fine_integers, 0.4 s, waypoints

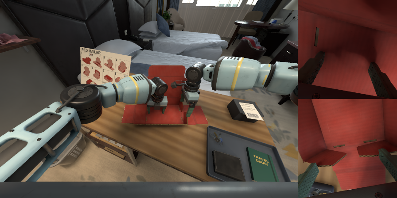R 538 -205 88, -12 0 -99, 99 1 -12, 110. L 556 -45 15, 1 0 -100, 0 -100 0, 80. Base. Head 0 47. Camera 182 1 529, 69 0 -73, 0 -100 0
53761,-20533,8832,-21536,-21734,1303,10969,55596,-4494,1473,31407,-55,97,7972,0,0,0,0,8192

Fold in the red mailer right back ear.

54112,-20654,7710,-21582,-21798,1179,9398,55555,-4404,-215,31373,48,-32,8000,-5,-2,0,0,8188
